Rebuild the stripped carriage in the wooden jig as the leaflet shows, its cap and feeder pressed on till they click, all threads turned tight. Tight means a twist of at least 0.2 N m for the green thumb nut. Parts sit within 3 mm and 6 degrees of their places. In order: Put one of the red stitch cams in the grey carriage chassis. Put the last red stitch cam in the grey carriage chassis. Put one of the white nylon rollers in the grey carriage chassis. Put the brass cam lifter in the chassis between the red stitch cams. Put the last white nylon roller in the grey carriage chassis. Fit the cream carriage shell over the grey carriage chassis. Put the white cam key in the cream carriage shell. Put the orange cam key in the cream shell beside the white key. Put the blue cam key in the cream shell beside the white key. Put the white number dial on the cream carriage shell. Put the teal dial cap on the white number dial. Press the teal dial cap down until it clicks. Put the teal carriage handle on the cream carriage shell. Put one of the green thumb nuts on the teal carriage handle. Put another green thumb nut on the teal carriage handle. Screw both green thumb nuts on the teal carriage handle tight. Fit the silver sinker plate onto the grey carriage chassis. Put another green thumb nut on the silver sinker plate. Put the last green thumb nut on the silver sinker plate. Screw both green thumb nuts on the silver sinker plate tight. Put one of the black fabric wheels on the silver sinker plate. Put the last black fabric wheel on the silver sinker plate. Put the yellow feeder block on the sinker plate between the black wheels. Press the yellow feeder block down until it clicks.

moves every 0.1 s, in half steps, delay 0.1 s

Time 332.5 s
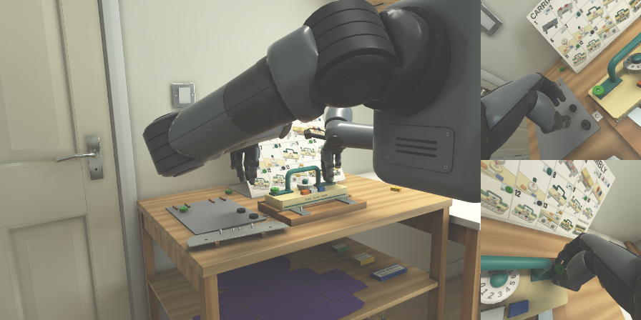C510 R568567538500600500511500599022t516527624i525564625m506565625r487542557e644536469 L504557503500600500535500406031t517477623i526429625m506429625r487460566e474519397

Rt501494500i501507500m500506500r500499504
Rt501496500i501505500m500505500r500498506
Rt501499500r500498506
Rr500499505
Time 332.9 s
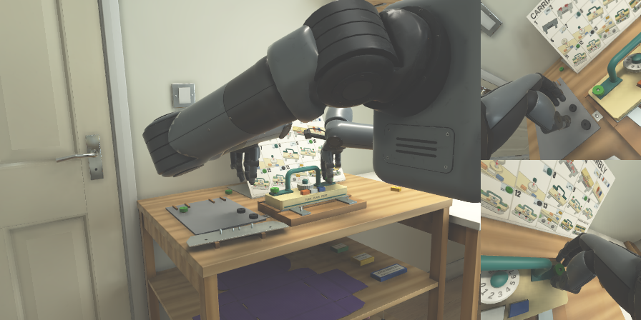C510 R568567538500600500511500599032t517522623i526570625m506570625r487541562e644536469 L504557503500600500535500406031t517477623i526429625m506429625r487460566e474519397

R500504500500478500500
R499504498498446501500r500500502
R502502499498426501500e563472500
R504502498500418500500r500500501
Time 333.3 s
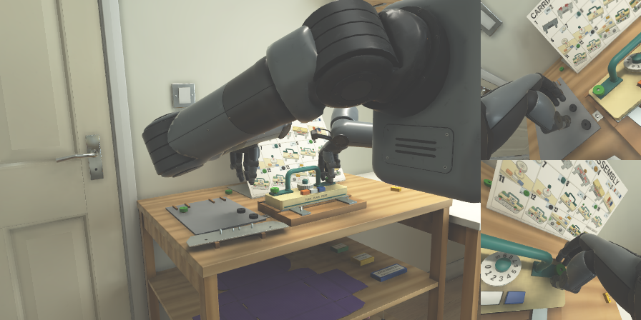C510 R568568538500600499485501599032t517523624i526571625m506571625r487540566e649535469 L504557503500600500535500406031t517477623i526429625m506429625r487460566e474519397

R504502498500416500500
R502502499498418501500
R500500500499440503500
R500500500499472503500
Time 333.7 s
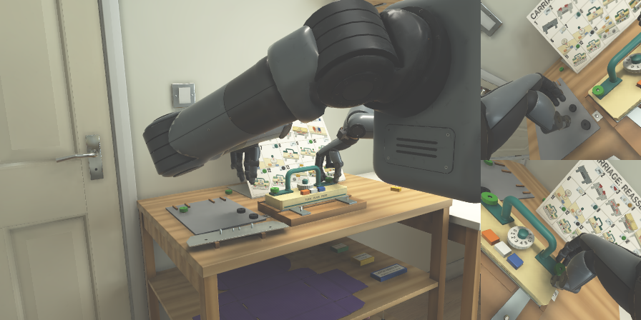C510 R568568538501600500437501577032t517523624i526571625m506571625r487540567e659527470 L504557503500600500535500406031t517477623i526429625m506429625r487460566e474519397

R500502500
Ri500498500m500499500
Rt500506500i499492500m500493500
Rt500512500i499493500m500488500
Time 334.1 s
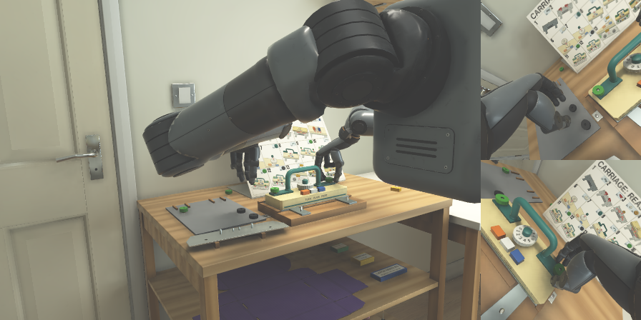C510 R568567538500600500428500569030t517523624i526569625m506570625r487540567e660526470 L504557503500600500535500406031t517477623i526429625m506429625r487460566e474519397

Ri499493499m500494499
Rt500501499i500497499m500499499
Rt501512496i499492498m500493497r500500499
Rt502523492i499487496m500488495r500500497
Ri499488496
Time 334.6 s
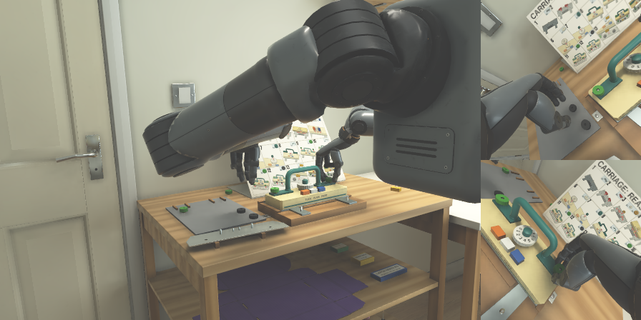C510 R568567538500600499428501569019t517528624i525563625m506563625r487540566e660526470 L504557503500600500535500406031t517477623i526429625m506429625r487460566e474519397

Rm500489495r500500497
Rr500500497
Rr500500497
Rr500500497
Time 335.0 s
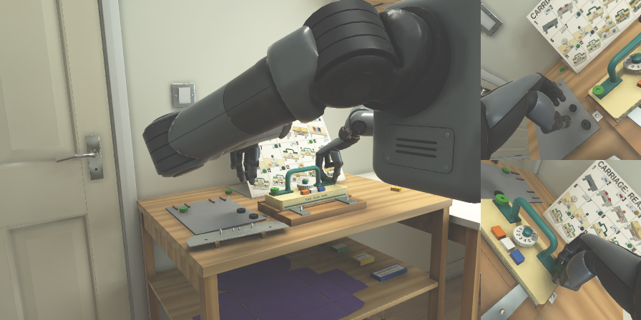C510 R568567538500600499428500569017t517529624i525562625m506563624r487540562e660526470 L504557503500600500535500406031t517477623i526429625m506429625r487460566e474519397

hold
Rr500501497
hold
hold
R503502501m500489496r500501499
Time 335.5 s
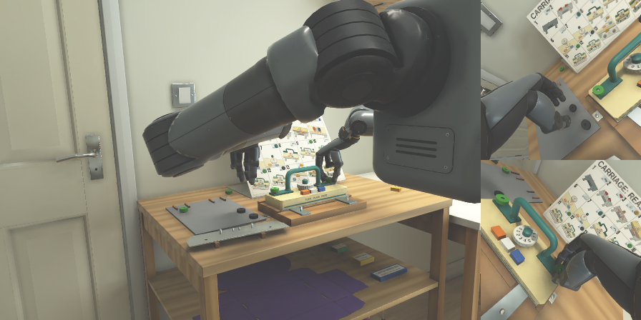C510 R568567538500600499428501569017t517529624i525562625m506563624r487541558e660526470 L504557503500600500535500406031t517477623i526429625m506429625r487460566e474519397

hold
hold
R501502502500518500500t503527490i499487496m500487494r500501499
R501502502500538500500t504530488i499486495m500485493
R501502502502544499500t504531488i499485495
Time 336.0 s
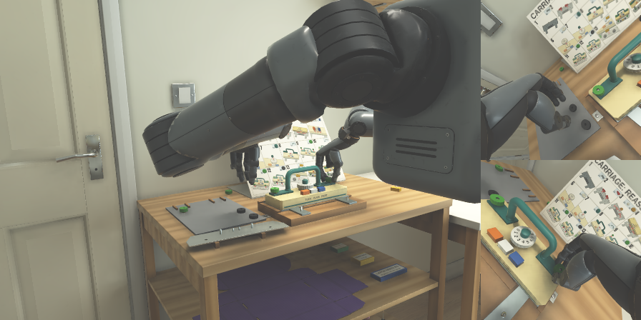C510 R568567538500600499431501573017t517529623i525562625m506563625r487542557e660527470 L504557503500600500535500406031t517477623i526429625m506429625r487460566e474519397

R501502502502544499500
R501502502500544500500t503524491i499489496m500488494
R501502502500546500500t503522493i499490497m500489496
R503502501502546499500
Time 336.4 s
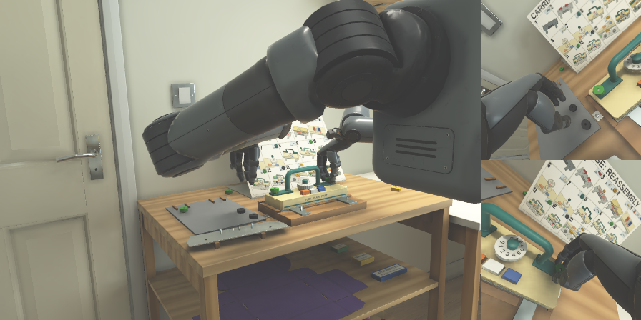C510 R568567538500600499463500593017t516529623i525562625m506563625r486543556e656531469 L504557503500600500535500406031t517477623i526429625m506429625r487460566e474519397

R503502501502544499500m500488495
R501502502500544500500e468506507
R501502502499544498500t505525491i499488496m500487494
R503502501499544498500t507528489i499487495m500486493
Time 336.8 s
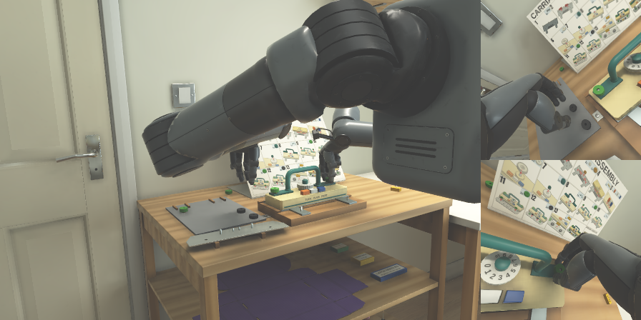C510 R568567538499600500495500600017t514529623i525562625m506563625r486543556e650534469 L504557503500600500535500406031t517477623i526429625m506429625r487460566e474519397

R502502499500542500500t508531488i499485495m500485493
R502502499502526499500
Rm500485493
hold
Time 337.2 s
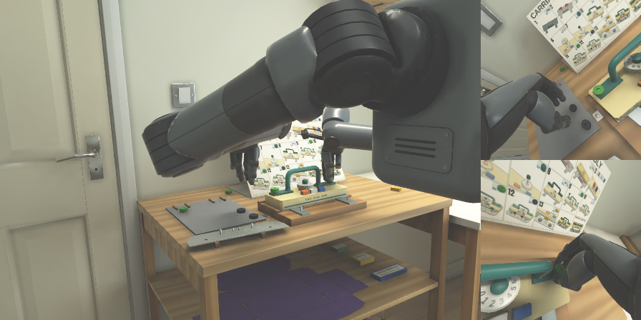C510 R568568538500600500519500598016t514529623i525561625m506563624r486543556e643536470 L504557503500600500535500406031t517477623i526429625m506429625r487460566e474519397

hold
Rt504516496i499493498m500492497
Rt500499500i500499500m500499500
Ri500501500m500501500
R502502499t500499500i500502500m500501500
Rt501499500i500502500m500502500
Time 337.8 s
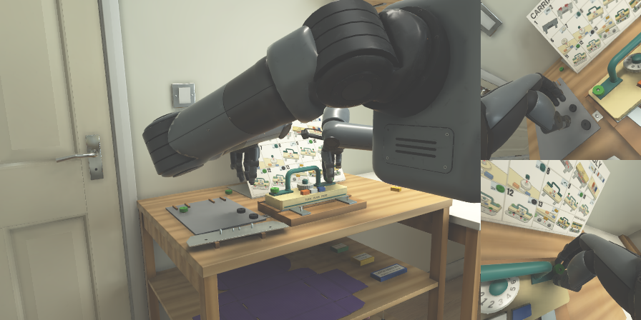C510 R568567538500600500519500598021t514527624i525563625m506564625r486543556e643536470 L504557503500600500535500406031t517477623i526429625m506429625r487460566e474519397

Rt500498500i500502500m500503500
Rt501494499i501508499m500506499r500499504
Rt502496500m500505500r500499505
Rt502498500i500504499m500503500r500500506
Rt502501500r500499505
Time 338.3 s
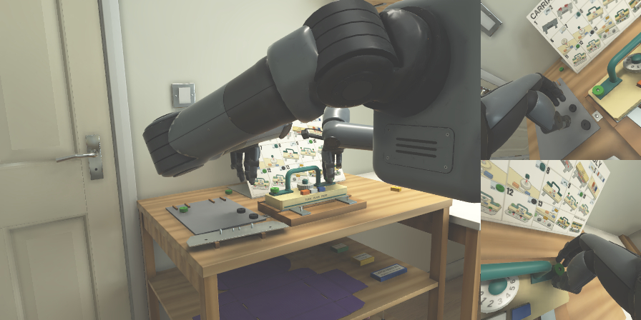C510 R569567538500600500519500598032t515522623i526570625m506570624r487542559e643536470 L504557503500600500535500406031t517477623i526429625m506429625r487460566e474519398

R500502500498480501500t501501500i500499500r500499505
R500502500498446501500
R502502499500420500500r500499502e568472497
R504502498500412500500
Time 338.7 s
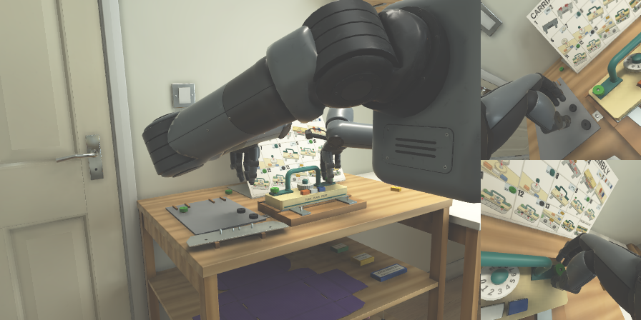C510 R568568538500600499501501600031t517523623i526571624m506570625r487541566e647535469 L504557503500600500535500406031t517477623i526429625m506429625r487460566e474519397

R502502499498410501500
R499502498498410501500
R500498500499430503500
R501498502500466504500
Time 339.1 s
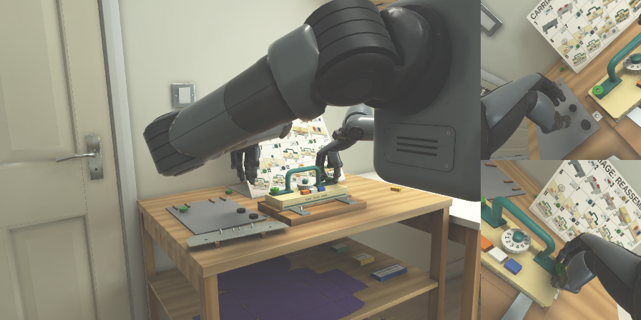C510 R568568538501600500439501579031t517523623i526570624m506570625r487540566e659528469 L504557503500600500535500406031t517477623i526429625m506429625r487460566e474519397

hold
R502502499500500500500
Rt500505500i500495500m500494500
Rt500511500i499490500m500489500
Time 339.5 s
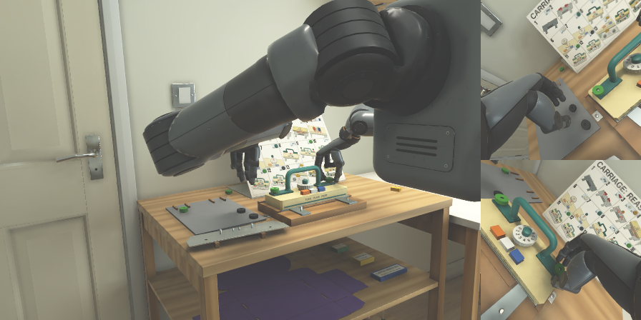C510 R569567538500600500428500569031t517523623i526570624m506570625r487540566e660526470 L504557503500600500535500406031t517477623i526429625m506429625r487460566e474519397

Rt500511500i499489500m500490500
Rt501506499i500498500m500498499
Rt502516494i500495497m500494496r500500498
Rt503527489i499489495m500489493r500500497
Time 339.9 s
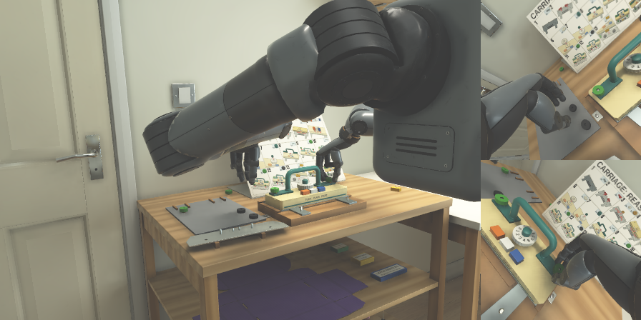C510 R568567538500600500428500569019t516528624i525564625m506563626r487540566e660526470 L504557503500600500535500406031t517477623i526429625m506429625r487460566e474519397

Rt503528489i499487495m500487494r500500497
Rt504528489i499485495m500486494r500500497
R498500501r500500497
Rr500500497
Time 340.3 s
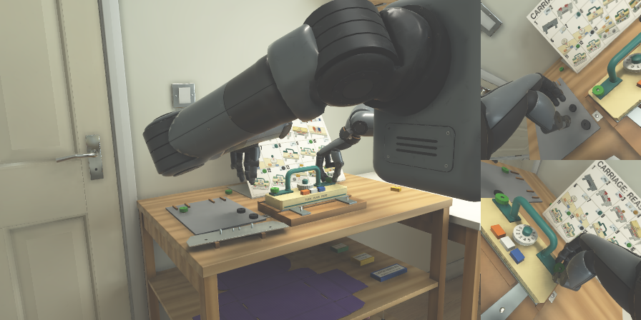C510 R569568538500600500428500569017t516530623i525564624m506563624r487540563e660526470 L504557503500600500535500406031t517477623i526429625m506429625r487460566e474519397

Rr500500497
R498500501500508500500
R498500501500520500500r500501498
R498502501500528500500
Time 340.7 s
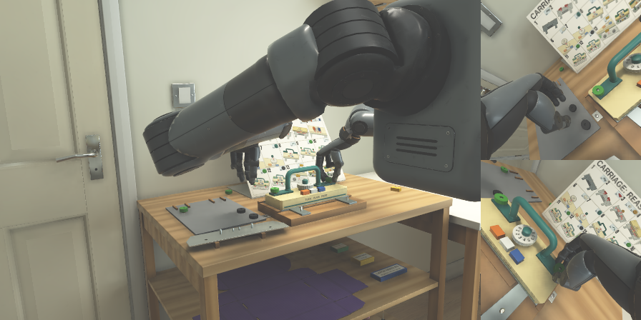C510 R569568538500600500429500571017t516530623i525563624m506563624r487540559e660526470 L504557503500600500535500406031t517477623i526429625m506429625r487460566e474519397

R500502500500532500500
R500500500500534500500t506529488i499487496r500501499
R498502501502534499500
R498502501502532499500
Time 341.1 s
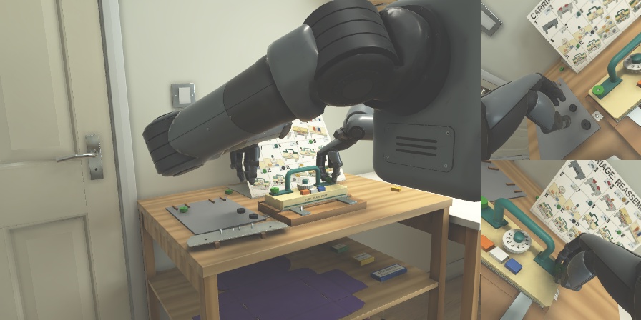C510 R568567538500600499444500583017t514530623i525563624m506563624r487541558e658529469 L504557503500600500535500406031t517477623i526429625m506429625r487460566e474519397

R501500502500532500500t509529489r500501499
R501502502500534500500e483504506
R501502502500534500500
R501502502500534500500t510530488
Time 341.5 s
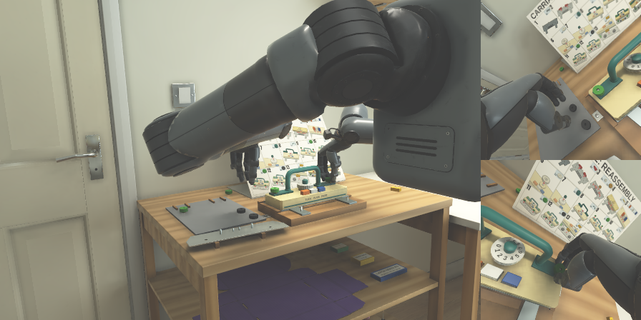C510 R568568538500600500469500595017t513530623i525562624m506563624r486543557e654531469 L504557503500600500535500406031t517477623i526429625m506429625r487460566e474519397

R501502502500534500500
R500500500502534499500
R498500501501532497500
R496502502499524498500t511530488i499486495
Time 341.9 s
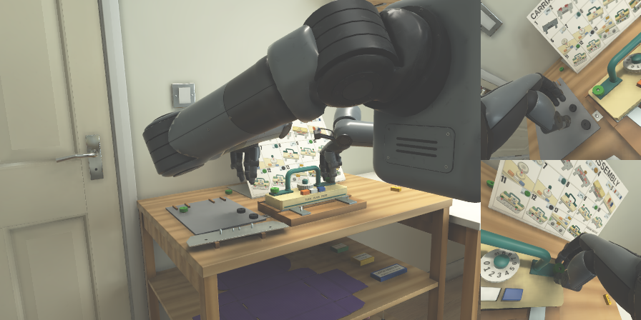C510 R569567538499600500493500600016t513530623i525563624m506562624r486543557e650534469 L504557503500600500535500406031t517477623i526429625m506429625r487460566e474519397

R498502501500514500500
hold
hold
Rt508523492i499490497m500490496
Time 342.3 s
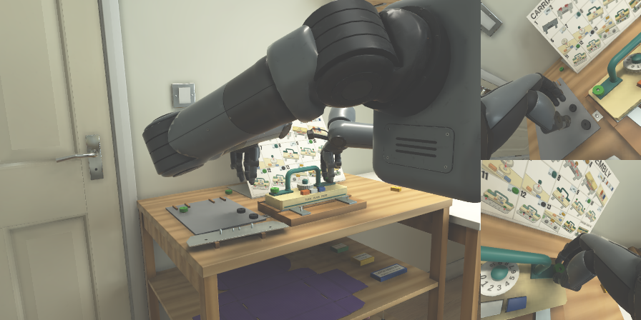C510 R568568538500600500505500600016t514530623i525563624m506562624r486543557e647535469 L504557503500600500535500406031t517477623i526429625m506429625r487460566e474519397

Rt503508498i500497499m500497499
Rt500499500i500501500m500501500
Ri500501500m500501500
Rt500499500i500502500m500501500
Rt500499500i500502500m500502500
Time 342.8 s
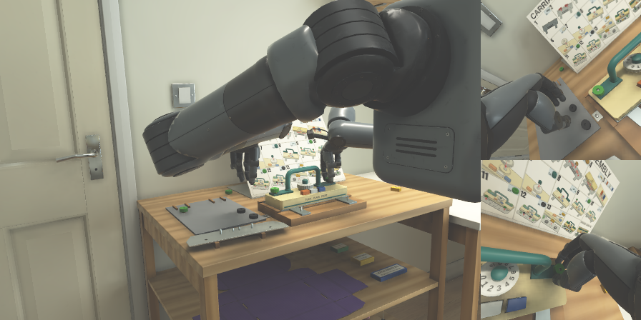C510 R568567538500600500504500600020t514527623i525564624m506564624r486543557e647535469 L504557503500600500535500406031t517477623i526429625m506429625r487460566e474519397

Rt501495500i501506500m500506500r500499502
Rt502495500r500499505
Rt502497500r500499505
Rr500499506
R500502500500492500500t501501500r500499505
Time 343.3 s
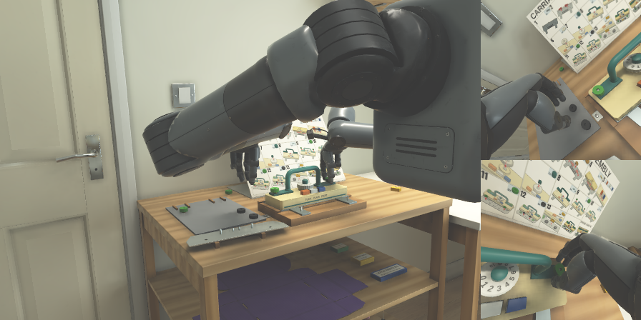C510 R568568538500600500505500600031t516522623i526570624m506570624r487541561e646535469 L504557503500600500535500406031t517477623i526429625m506429625r487460566e474519397

R500502500500460500500r500499504
R502502499498426501500
R504502498498408501500
R504500498498404501500e555452508
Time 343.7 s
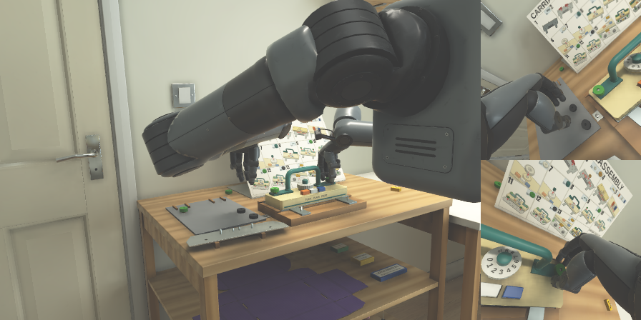C510 R568568538500600500476501597031t517523623i526570624m506570624r487540566e653533469 L504557503500600500535500406031t517477623i526429625m506429625r487460566e474519397

R502502499498404501500
R500500500499412503500
R498498501500444504500
hold
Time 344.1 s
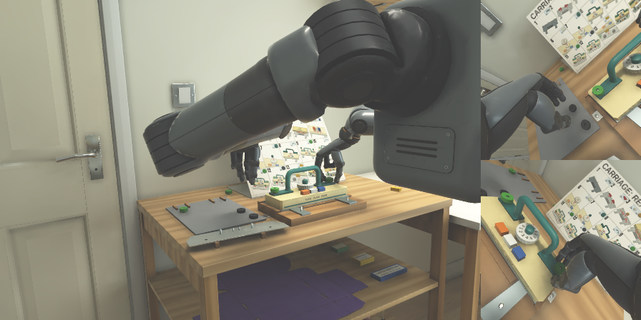C510 R569568538501600500420501559031t517523623i526570624m506570624r487540566e661523471 L504557503500600500535500406031t517477623i526429625m506429625r487460566e474519397

hold
R502502499500500500500t500502500i500498500m500497500
Rt500508500i499493500m500492500
R500502500t500511500i499489500m500489500
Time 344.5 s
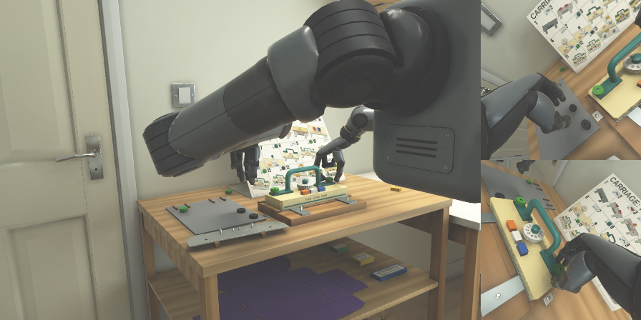C510 R569567538500600500414500552030t517524623i526570624m506569624r487540566e661522472 L504557503500600500535500406031t517477623i526429625m506429625r487460566e474519397

Rt500502500i500499500m500499500
Rt501511496i500497498m500496497r500500499
Rt503523492i499492497m500491495r500500497
Rt503529489i499487496m500487494
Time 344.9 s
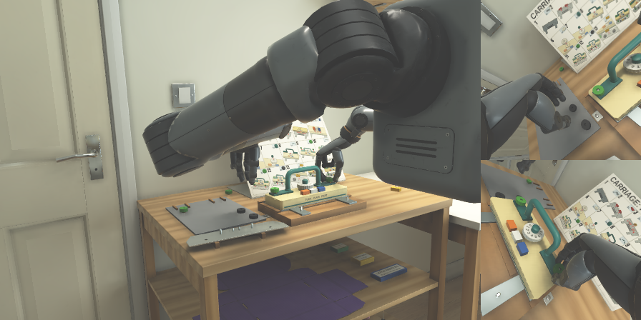C510 R569567538500600500414500552020t517529623i525565624m506564624r487540566e661522472 L504557503500600500535500406031t517477623i526429625m506429625r487460566e474519397

Rt503527489r500500497
Rt504528489i499486496m500486494r500500497
Rr500500497
Rr500500497
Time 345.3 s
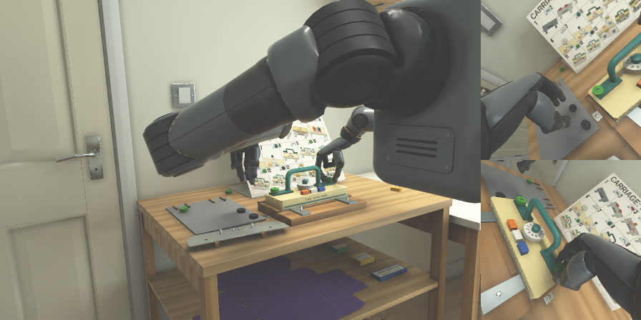C510 R569568538500600500414500552017t516531623i525564624m506563624r487540562e661522472 L504557503500600500535500406031t517477623i526429625m506429625r487460566e474519398

R498500501500502500500r500500497
R498500501500516500500
R498502501502530499500
R498502501502536499500r500501499
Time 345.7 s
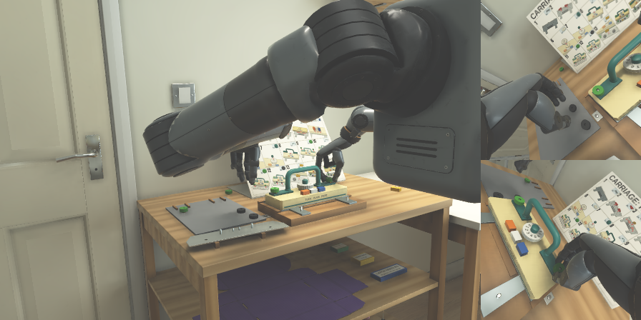C510 R569568538500600499417500556017t516530623i525563624m506563624r487540558e661523471 L504557503500600500535500406031t517477623i526429625m506429625r487460566e474519397

R498500501500538500500
R499502503500540500500
R499502503502540499500t509529489i499489496m500485494r500501499
R501500502502538499500
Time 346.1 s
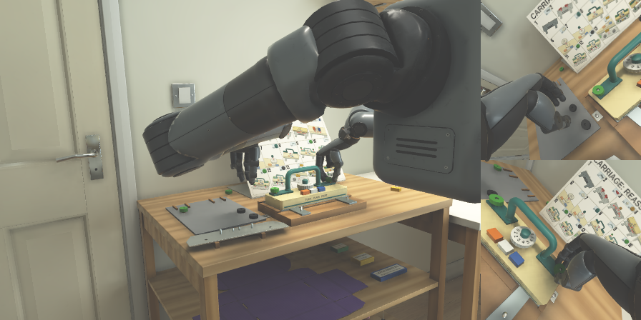C510 R568568538500600499435500576017t512530623i525562624m506564624r487541558e660526470 L504557503500600500535500406031t517477623i526429625m506429625r487460566e474519397

R501502502500538500500t512530488r500501499
R502502504500540500500
R498502501500540500500
R498502501501538497500
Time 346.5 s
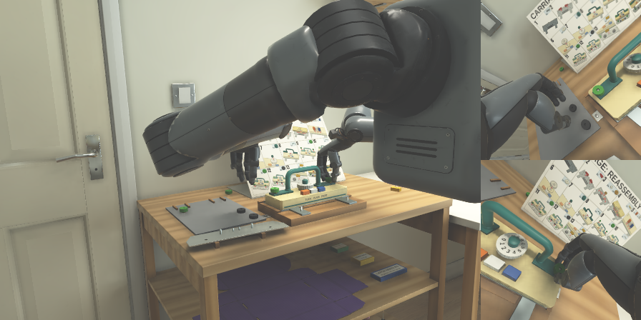C510 R568567538499600500458500591016t514530623i525563624m506563624r486542556e657530469 L504557503500600500535500406031t517477623i526429625m506429625r487460566e474519397

R501502502501538497500
R501502502500540500500
R501502502500540500500e472504507
R501502502500538500500t512530488
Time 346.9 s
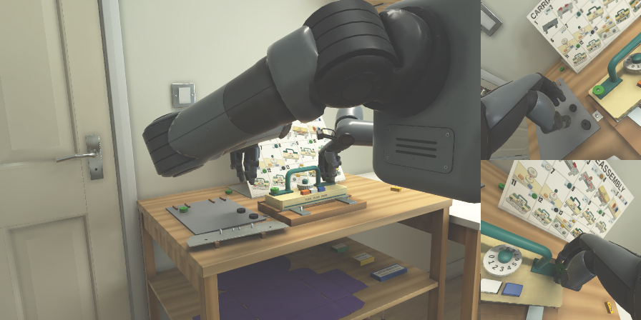C510 R568567538499600500485500599016t513530623i525562624m506563625r486542556e651533469 L504557503500600500535500406031t517477623i526429625m506429625r487460566e474519397

R501502502501536497500
R501502502499524498500
R500502500500510500500
hold
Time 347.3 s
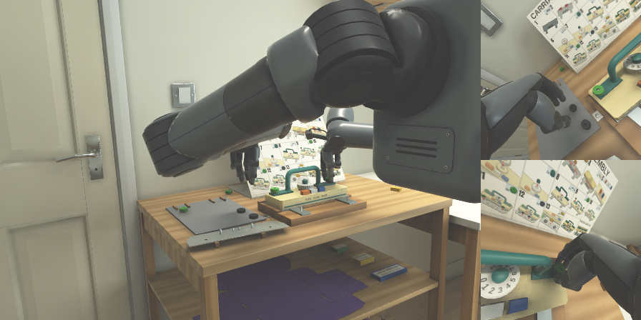C510 R568568538500600500508500600017t513530623i525562624m506564625r486542556e646534470 L504557503500600500535500406031t517477623i526429625m506429625r487460566e474519397

hold
Rt514530487m500485493
hold
hold
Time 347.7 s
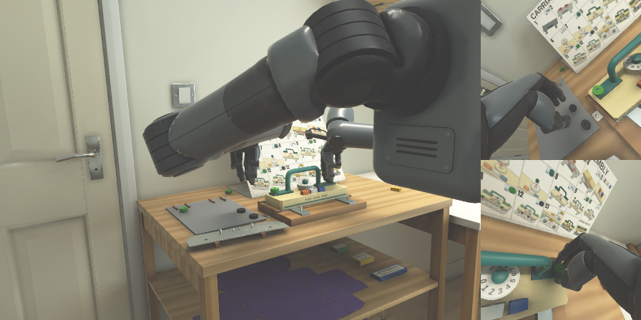C510 R568568538500600500508500600017t513530623i525562624m506564625r486542556e646535470 L504557503500600500535500406031t517477623i526429625m506429625r487460566e474519397

R501500502
hold
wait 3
Rt514531487
hold
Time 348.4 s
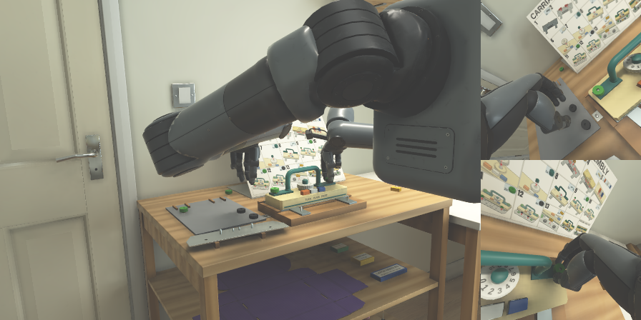C510 R568568538500600500508500600017t514530623i525563624m506563624r486542556e646535470 L504557503500600500535500406031t517477623i526429625m506429625r487460566e474519397

hold
Rt505526489
Rt498507498i500497499m500493497
Rt492484506i500505501m500503501
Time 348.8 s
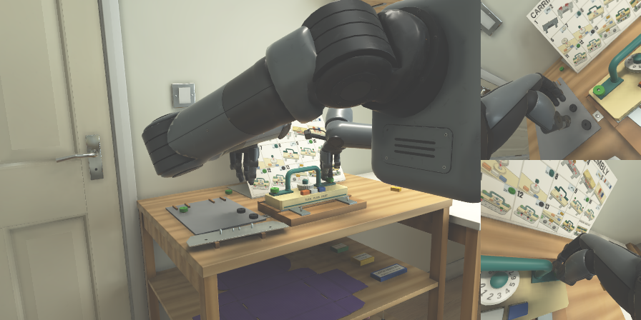C510 R568568539500600500509500600000t530550616i524557622m506560623r486542556e646534470 L503557503500600500535500406031t517477623i526429625m506429625r487460566e474519397

Rt494480507i501506502m500505502
Rt494480506i500506501m500506501
Rt494482505i500504501m500505501
Rt494485503i500504500m500504500
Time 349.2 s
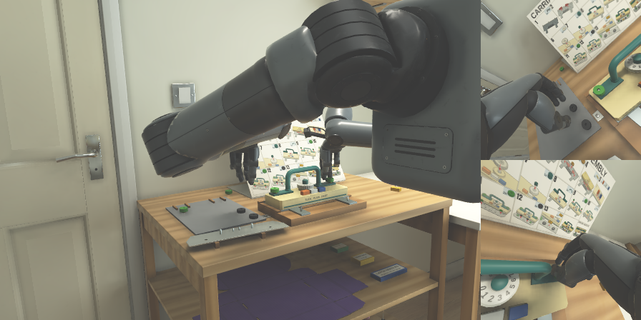C510 R567566539499600501509500600010t528538620i525563624m506565625r486542556e645534470 L503557502500600500535500406031t517477623i526429625m506429625r487460566e474519397

Rt492484502i500505500m500505500r500499504
Rt491488501i500504500r500499505
R500504500t492493501i500503501r500500506
Rt497500501i500502501r500499506
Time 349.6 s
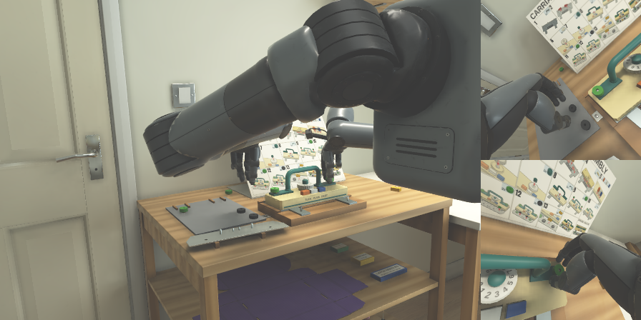C510 R569567538500600500510500600033t518520623i526569624m506570625r487541561e646535470 L504557503500600500535500406031t517477623i526429625m506429625r487460566e474519398

R497502499t500503500
Rr500499503 L499502498
Rt501502500
Rt500501500
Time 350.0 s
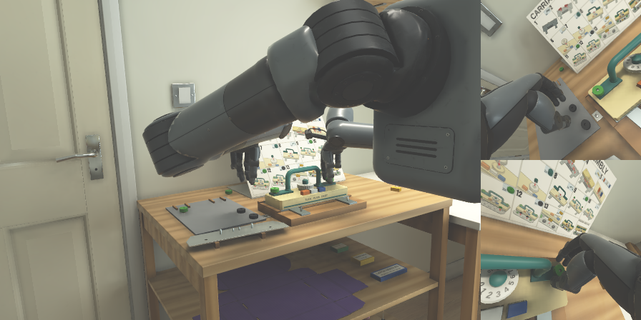C510 R568567538500600500509500600032t517522624i526570625m506571625r487540566e646535470 L504557502500600500535500406031t517477623i526429625m506429625r487460566e474519397

hold
R502492499 L501502502
R502478499
R500468500
R498464501500502500500
